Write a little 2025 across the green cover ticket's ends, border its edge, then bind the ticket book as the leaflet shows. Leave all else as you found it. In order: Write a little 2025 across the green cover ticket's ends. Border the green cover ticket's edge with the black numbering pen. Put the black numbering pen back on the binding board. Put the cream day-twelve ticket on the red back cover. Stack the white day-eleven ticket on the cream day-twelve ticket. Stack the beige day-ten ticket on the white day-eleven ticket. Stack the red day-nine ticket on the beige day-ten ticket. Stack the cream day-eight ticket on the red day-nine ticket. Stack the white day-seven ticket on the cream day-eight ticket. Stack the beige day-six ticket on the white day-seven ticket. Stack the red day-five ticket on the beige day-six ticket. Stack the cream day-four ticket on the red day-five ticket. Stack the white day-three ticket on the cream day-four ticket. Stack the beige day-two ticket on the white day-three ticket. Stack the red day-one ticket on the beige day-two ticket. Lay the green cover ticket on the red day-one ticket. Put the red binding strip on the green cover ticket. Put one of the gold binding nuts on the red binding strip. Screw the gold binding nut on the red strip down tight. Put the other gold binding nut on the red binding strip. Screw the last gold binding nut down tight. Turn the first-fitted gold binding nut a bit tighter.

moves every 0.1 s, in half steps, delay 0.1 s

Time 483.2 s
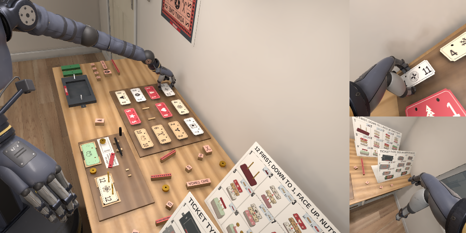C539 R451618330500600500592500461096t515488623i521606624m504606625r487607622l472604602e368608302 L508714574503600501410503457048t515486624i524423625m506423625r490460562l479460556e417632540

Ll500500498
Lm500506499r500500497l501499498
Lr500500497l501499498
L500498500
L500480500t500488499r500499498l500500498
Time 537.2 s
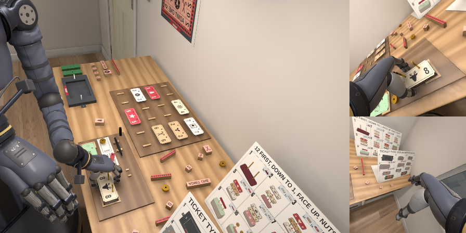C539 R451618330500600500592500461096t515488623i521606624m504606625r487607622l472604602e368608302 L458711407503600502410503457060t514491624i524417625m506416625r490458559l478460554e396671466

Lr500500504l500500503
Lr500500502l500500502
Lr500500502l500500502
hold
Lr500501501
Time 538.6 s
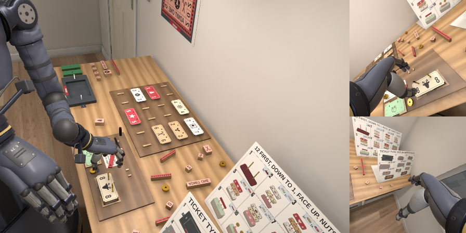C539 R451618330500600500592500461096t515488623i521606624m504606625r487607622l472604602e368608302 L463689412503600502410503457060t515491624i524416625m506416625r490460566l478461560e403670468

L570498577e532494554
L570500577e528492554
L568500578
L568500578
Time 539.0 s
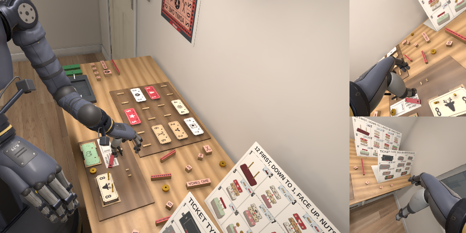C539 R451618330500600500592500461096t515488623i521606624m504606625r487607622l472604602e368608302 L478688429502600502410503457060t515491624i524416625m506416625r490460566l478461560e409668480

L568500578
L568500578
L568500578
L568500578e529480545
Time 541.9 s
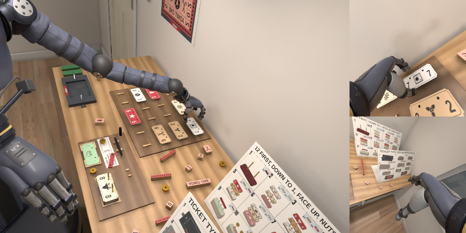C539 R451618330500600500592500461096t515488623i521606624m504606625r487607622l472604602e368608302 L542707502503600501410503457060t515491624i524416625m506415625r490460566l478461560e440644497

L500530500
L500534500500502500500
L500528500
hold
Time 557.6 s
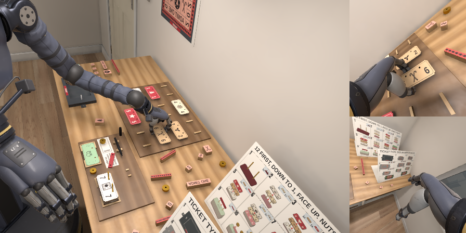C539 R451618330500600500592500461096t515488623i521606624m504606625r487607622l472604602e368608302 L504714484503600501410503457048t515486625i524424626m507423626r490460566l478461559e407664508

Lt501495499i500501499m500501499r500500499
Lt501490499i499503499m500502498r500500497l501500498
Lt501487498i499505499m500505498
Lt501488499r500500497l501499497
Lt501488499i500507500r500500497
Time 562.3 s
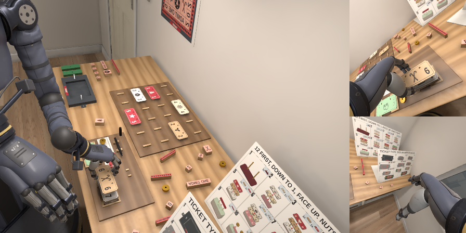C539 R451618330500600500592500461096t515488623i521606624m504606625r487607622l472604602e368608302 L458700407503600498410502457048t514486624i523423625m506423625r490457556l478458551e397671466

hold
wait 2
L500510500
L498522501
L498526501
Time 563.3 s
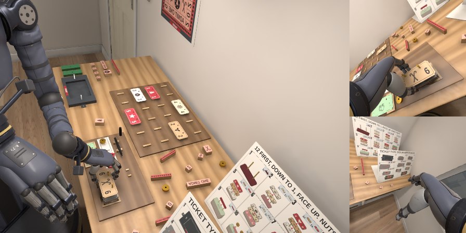C539 R451618330500600500592500461096t515488623i521606624m504606625r487607622l472604602e368608302 L458705407503600498409502458048t514486624i523423625m506423625r490457556l478458551e396671468

L498500501
L497500499
L499500498
L502500499
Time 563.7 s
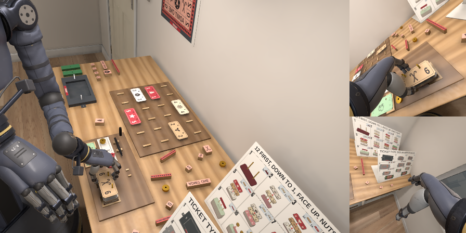C539 R451618330500600500592500461096t515488623i521606624m504606625r487607622l472604602e368608302 L458706407503600498409502458048t514486624i523423625m506423625r490457556l478458551e396671468

hold
L502502499
L500502500
hold
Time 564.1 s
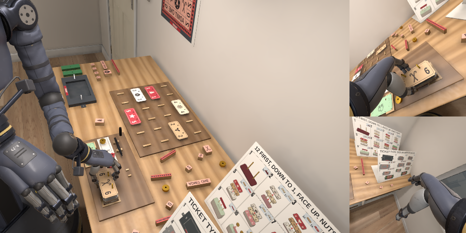C539 R451618330500600500592500461096t515488623i521606624m504606625r487607622l472604602e368608302 L458706407503600498409502458048t514486624i523423625m506423625r490457556l478458551e396671468

hold
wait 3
L500508500
L501518502
L498518501
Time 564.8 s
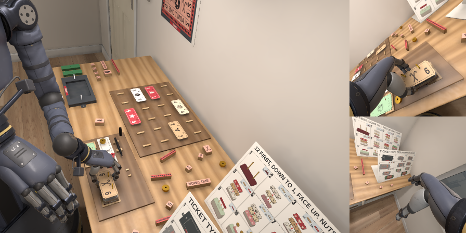C539 R451618330500600500592500461096t515488623i521606624m504606625r487607622l472604602e368608302 L458707407503600498410502457048t514486624i523423625m506423625r490457556l478458551e396672468

L498514501
L500508500t501487498m500504500
hold
hold
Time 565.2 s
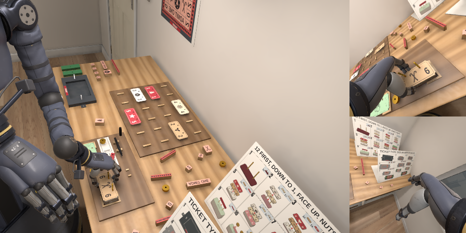C539 R451618330500600500592500461096t515488623i521606624m504606625r487607622l472604602e368608302 L458710407503600498409502458047t514485624i523423625m506423625r490457556l478458551e395672468

Lt500491499i500505499m500504499
Lt500497500i500502500m500501500
Lt500501500i500499500m500499500
Lt500502500i500498500m500498500
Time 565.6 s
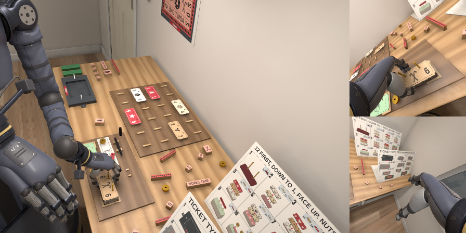C539 R451618330500600500592500461096t515488623i521606624m504606625r487607622l472604602e368608302 L458710407503600498409502458049t514486624i524422626m506422626r490457556l478458551e395672468

Lt500503500i500497500m500497500
Lt500504500i500496500m500496500
Lt500504500i500495500m500495500r500500503l500502504
Lt501502500r500501504l500501503
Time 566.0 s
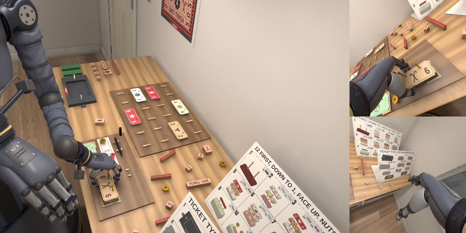C539 R451618330500600500592500461096t515488623i521606624m504606625r487607622l472604602e368608302 L458710407503600498409502458057t514490624i524418625m506418626r490457557l478459551e395672468

Lr500502507l501502506
Lr500501504
Lr500499504l500500503
Lr500500502l500500502
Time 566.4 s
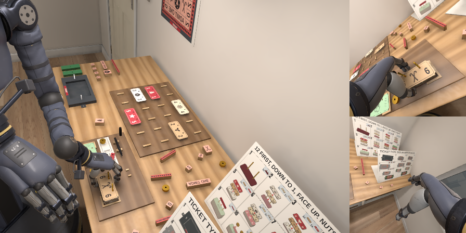C539 R451618330500600500592500461096t515488623i521606624m504606625r487607622l472604602e368608302 L458710407503600498409502458060t515491624i524416625m506416626r490459563l479461557e395672468

Lr500500502l500500502
hold
Lr500501501
L500496500r500501501
L500474500
L500450500
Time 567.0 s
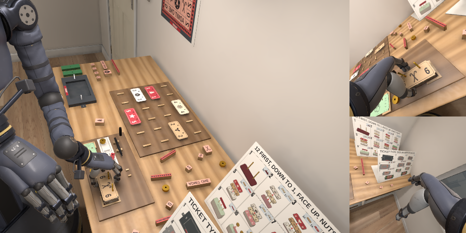C539 R451618330500600500592500461096t515488623i521606624m504606625r487607622l472604602e368608302 L458709407503600498409502458060t515491624i524416625m506416626r490460565l478461559e396672468

L500430500
L500422506
L503428531e517498513
L506444559e516502539
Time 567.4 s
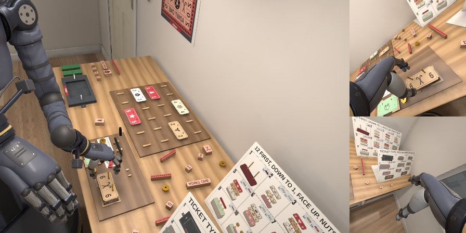C539 R451618330500600500592500461096t515488623i521606624m504606625r487607622l472604602e368608302 L458694408503600497409502458060t515491624i524416625m506416626r490460566l478461559e398671468

L509470584e505504562
L510492598e492506577
L509500603e487502583
L511500602e486498586
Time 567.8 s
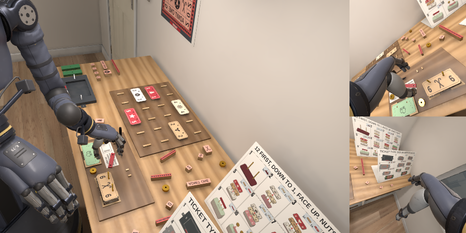C539 R451618330500600500592500461096t515488623i521606624m504606625r487607622l472604602e368608302 L460688427503600497409502458060t515491624i524416625m506416626r490460566l478461559e397672484

L511500602502500499500e483494584
L511500602e482488585
L509500603e479482584
L509500603502500499500e476478583
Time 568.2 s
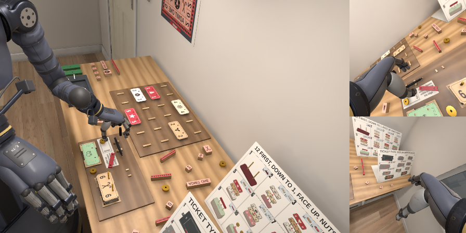C539 R451618330500600500592500461096t515488623i521606624m504606625r487607622l472604602e368608302 L463688449503600498409502458060t515491624i524416625m506416626r490460566l478461559e393669503

L511500602e476474581
L511500602503498501500e473468580
L510500600e472464576
L510500600502500499500
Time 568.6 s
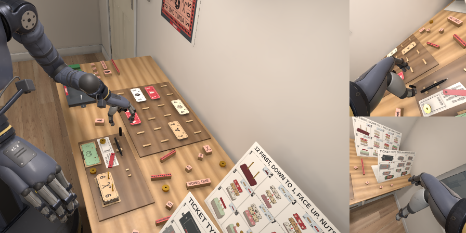C539 R451617330500600500592500461096t515488623i521606624m504606625r487607622l472604602e368608302 L465688472502600499410502457060t515491624i524416625m506416626r490460566l478461559e387663521

L509500603
L509500603502500499500
L510502600
L511508596e466458548
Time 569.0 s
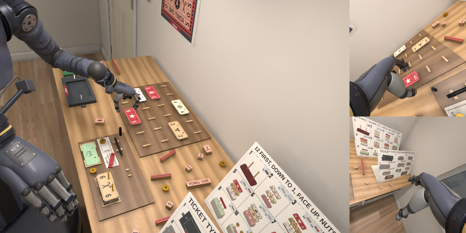C539 R451618330500600500592500461096t515488623i521606624m504606625r487607622l472604602e368608302 L467688495503600500409503458060t515491624i524416625m506416626r490460566l478461559e378654534

L508526582e470468534
L506542564502500499500e472482516
L503554537e480498499
L500560513e487510488
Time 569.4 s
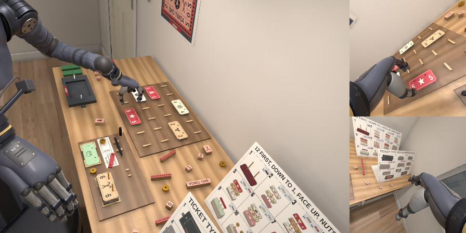C539 R451617330500600500592500461096t515488623i521606624m504606625r487607622l472604602e368608302 L468695511503600501409503458060t515491624i524416625m506416626r490460566l478461559e373649539

L498560501
L500550500
L500528500
hold
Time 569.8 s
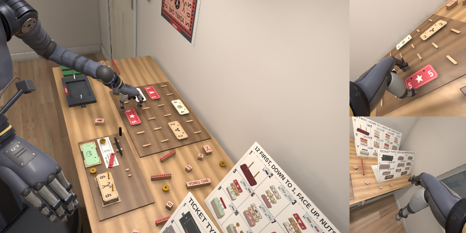C539 R451618330500600500592500461096t515488623i521606624m504606625r487607622l472604602e368608302 L468707512503600501409503458060t515491624i524416625m506416626r490460566l478461559e371652536

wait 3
L500500500
hold
hold
L499514498
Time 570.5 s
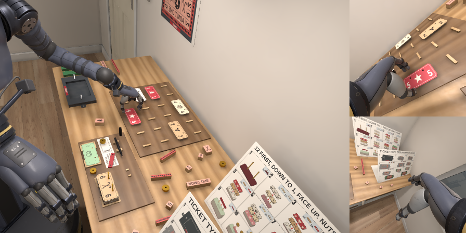C539 R451618330500600500592500461096t515488623i521606624m504606625r487607622l472604602e368608302 L468707512503600501409503458060t515491624i524416625m506416626r490460566l478461559e371652536

L499530498
L500534500
L500528500
L498516501
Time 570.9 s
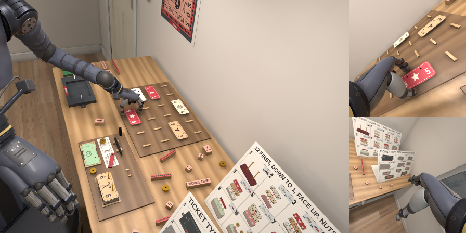C539 R451618330500600500592500461096t515488623i521606624m504606625r487607622l472604602e368608302 L468713511503600501409503458060t515491624i524416625m506416626r490460566l478461559e371654533

hold
hold
L500502500
Lt500496500i500504500m500505500
Lt500488500i500512500m500512500
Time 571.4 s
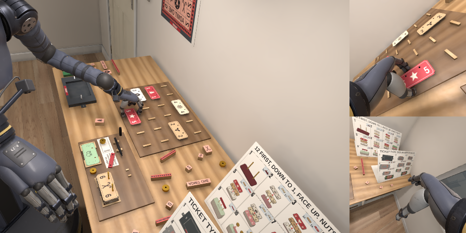C539 R451618330500600500592500461096t515488623i521606624m504606625r487607622l472604602e368608302 L468714511503600501409503458060t515491624i524416625m506416626r490460566l478461559e371654533

Li500512500m500512500
Lt500488500i500507500m500506500
Lt500497500i500500499m500501499
Lt500493499i499502499m500503498r500500499l501500499
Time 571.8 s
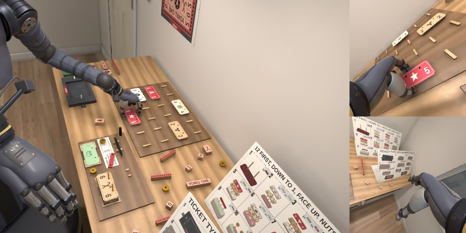C539 R451618330500600500592500461096t515488623i521606624m504606625r487607622l472604602e368608302 L468714511503600501409503458048t515487625i524424626m506424626r490460566l478461559e371654533

Lt501488498i499505499m500505498r500500497l501500497
hold
Lt501487499i500506500m500506499r500500497
Lr500500497l500500498
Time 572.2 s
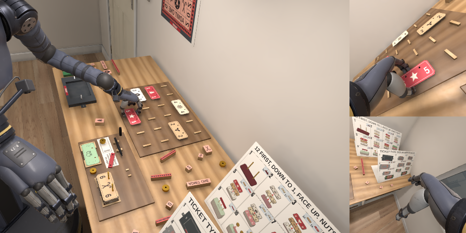C539 R451618330500600500592500461096t515488623i521606624m504606625r487607622l472604602e368608302 L468714511503600501409503458048t515486624i524423625m507424625r490460563l479461556e371654533

Ll500500498
Li499506499r500500497l500499498
hold
L500498500r500499497l500499498
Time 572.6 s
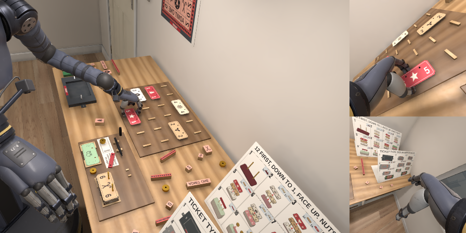C539 R451618330500600500592500461096t515488623i521606624m504606625r487607622l472604602e368608302 L468714511503600501409503458048t515487624i524424626m507424625r490460559l479460554e371654533

L500482500
L500460500
L500432500r499499498l500499498e509478524
L501414496e515474529
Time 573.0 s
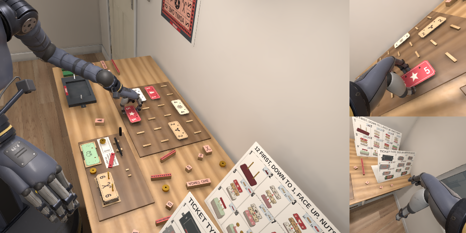C539 R451618330500600500592500461096t515488623i521606624m504606625r487607622l472604602e368608302 L468705511503600501409503458047t515486625i524424625m507424625r490459557l478459552e371652536

L498410477
L495420455r500498499
L493448428
L492478407
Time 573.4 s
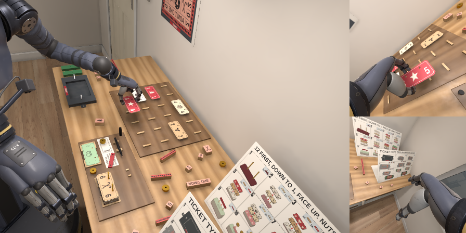C539 R451618330500600500592500461096t515488623i521606624m504606625r487607622l472604602e368608302 L467689502503600501409503458047t515486625i524424625m507424625r490457556l478458551e376652536

L491494397501500502500e545540452
L490498395e546540445
L488500396
L489500398
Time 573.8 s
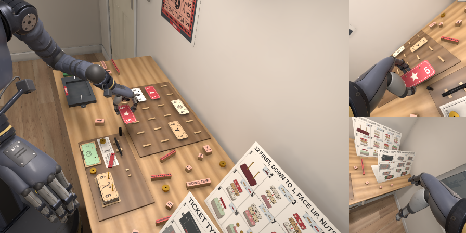C539 R451618330500600500592500461096t515488623i521606624m504606625r487607622l472604602e368608302 L465688479503600502409503458047t515486625i524424625m507424625r490457556l478458551e386661524

L489500398
L491500397
L491500397
L489500398e530522417
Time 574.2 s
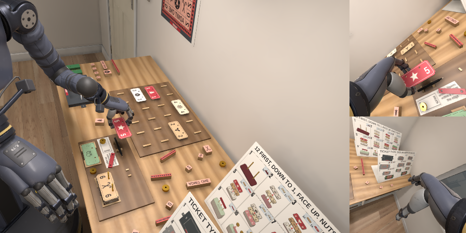C539 R451618330500600500592500461096t515488623i521606624m504606625r487607622l472604602e368608302 L463688457503600502409503458047t515486625i524424625m507424625r490457556l478458551e393669506

L489500398e528516418
L489500398e525512415
L489500398
L489500398
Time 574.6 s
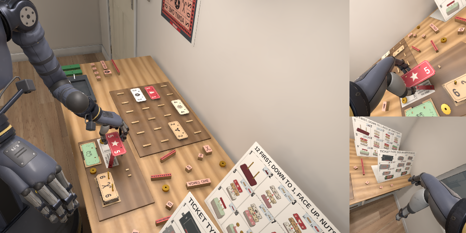C539 R451618330500600500592500461096t515488623i521606624m504606625r487607622l472604602e368608302 L461688434503600502409503458047t515486625i524424625m507424625r490457556l478458551e398671487

L489500398
L490502402498500501500
L491512410e509492431
L492524424
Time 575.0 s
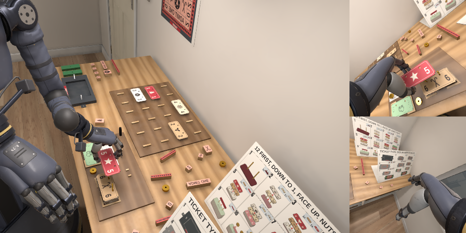C539 R451618330500600500592500461096t515488623i521606624m504606625r487607622l472604602e368608302 L459689412502600501410503457047t515486625i524424625m507424625r490457556l478458551e400670469

L495534457
L497538486
L498528501
hold
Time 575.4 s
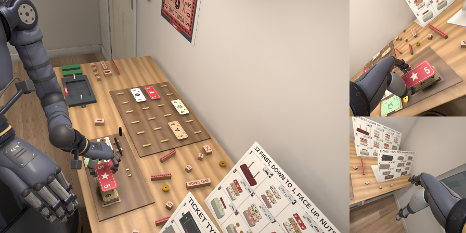C539 R451618330500600500592500461096t515488623i521606624m504606625r487607622l472604602e368608302 L458696407502600501409503458047t515486625i524424625m507424625r490457556l478458551e399670465

hold
hold
hold
hold
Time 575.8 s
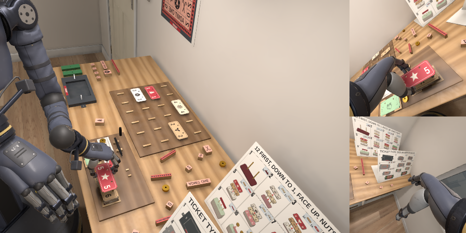C539 R451618330500600500592500461096t515488623i521606624m504606625r487607622l472604602e368608302 L458697407502600501409502458047t515486625i524424625m507424625r490457556l478458551e399670466

hold
L503506501497502499500
L503514503494502500500
L501516504
L501512502
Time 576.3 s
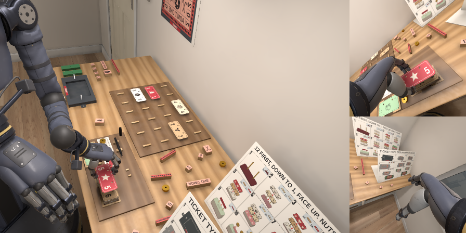C539 R451618330500600500592500461096t515488623i521606624m504606625r487607622l472604602e368608302 L458699407502600498409501458047t515486625i524424625m507424625r490457556l478458551e398671467

L500506500500502500500
Lt500487498i500506499m499506499
L500500500
hold
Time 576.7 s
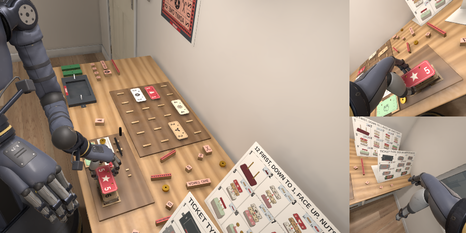C539 R451618330500600500592500461096t515488623i521606624m504606625r487607622l472604602e368608302 L458700407502600498409501459047t515486624i524424625m506424626r490457556l478458551e398671468

hold
hold
L500510500
L500520500
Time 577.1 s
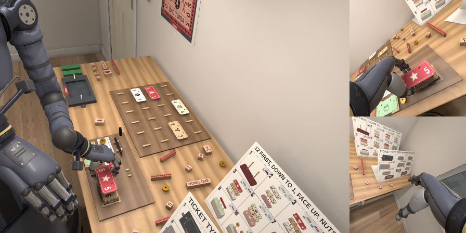C539 R451618330500600500592500461096t515488623i521606624m504606625r487607622l472604602e368608302 L459701407502600498409501459047t515486624i524424625m506424626r490457556l478458551e398671468

L500524500
L500522500
L500516500
L500508500
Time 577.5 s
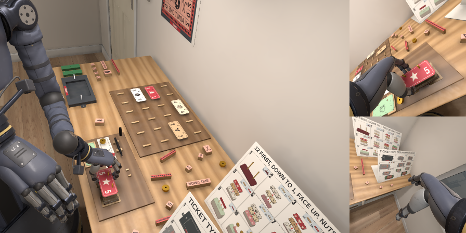C539 R451618330500600500592500461096t515488623i521606624m504606625r487607622l472604602e368608302 L459705407502600498409501459047t515486624i524424625m506424626r490457556l478458551e397671468

L498504501
hold
hold
L499500498
L501500497
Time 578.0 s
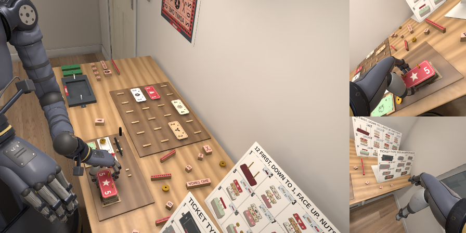C539 R451618330500600500592500461096t515488623i521606624m504606625r487607622l472604602e368608302 L458706407502600498409501459047t515486624i524424625m506424626r490457556l478458551e396671468

L502498499
L501500502
hold
hold
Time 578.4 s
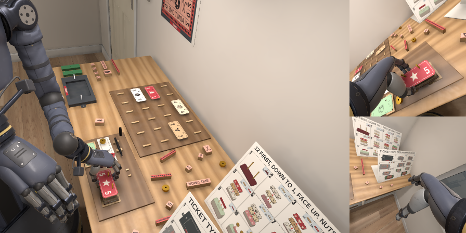C539 R451618330500600500592500461096t515488623i521606624m504606625r487607622l472604602e368608302 L459706407502600498409501459047t515486624i524424625m506424626r490457556l478458551e396671468

hold
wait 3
L500506500
L500514500502498499500
L500514500
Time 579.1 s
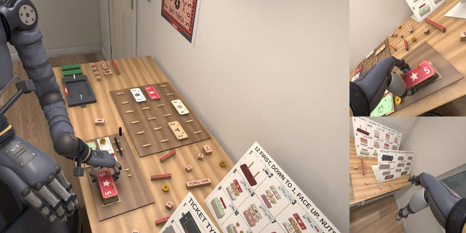C539 R451618330500600500592500461096t515488623i521606624m504606625r487607622l472604602e368608302 L459708407502600499409502459047t515486624i524424625m506424626r490457556l478458551e396671468

L500512500
hold
hold
hold
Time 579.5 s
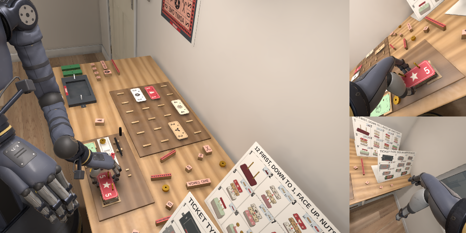C539 R451618330500600500592500461096t515488623i521606624m504606625r487607622l472604602e368608302 L459709407503600499409502458047t515486624i524424625m506424626r490457556l478458551e396672468

hold
Lt501493499i500504499m500504499
Lt500499500i500501500m500501500
Lt500501500i500499500m500499500
Lt500502500i500497500m500497500
Lt500503500i500496500m500496500
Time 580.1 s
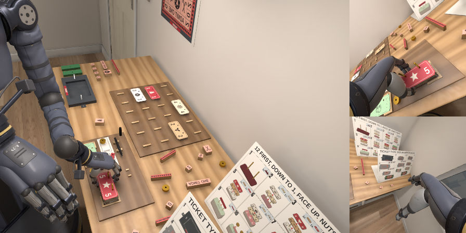C539 R451618330500600500592500461096t515488623i521606624m504606625r487607622l472604602e368608302 L459709407502600499409502458050t515488624i524423625m506423626r490457556l478458551e396672468

Lt500505500i500493500m500493500r500501501l500501501
Lt500503500r500501502
Lt500501500r500502506l501502505
Lr500501504l501501504
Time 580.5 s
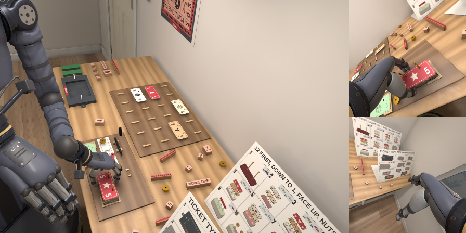C539 R451618330500600500592500461096t515488623i521606624m504606625r487607622l472604602e368608302 L459709407502600499409502458061t515492624i524416625m506416626r490458557l478459552e396672468

Lr500503505
Lr500502504l501502503
Ll501501503
hold
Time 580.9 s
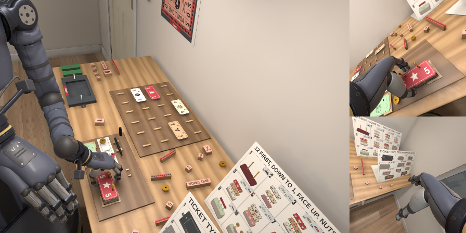C539 R451618330500600500592500461096t515488623i521606624m504606625r487607622l472604602e368608302 L459709407502600499409502458061t515491624i524415625m506415626r490461563l479461557e396672468

Lr500499501
Lr500499501l500500501
L500490500r500499501l500500501
L500466500r500499501l500500501e509498501
L500442500e515496499
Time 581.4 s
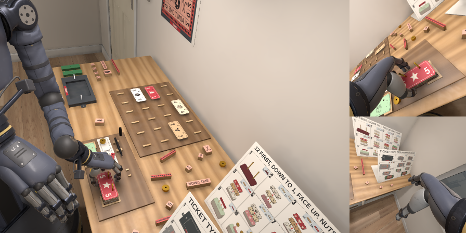C539 R451618330500600500592500461096t515488623i521606624m504606625r487607622l472604602e368608302 L458707407502600499409502458061t515491624i524415625m506415626r490460565l479461559e397671468

L501424502e517494494
L507422514
L522438543
L536462572
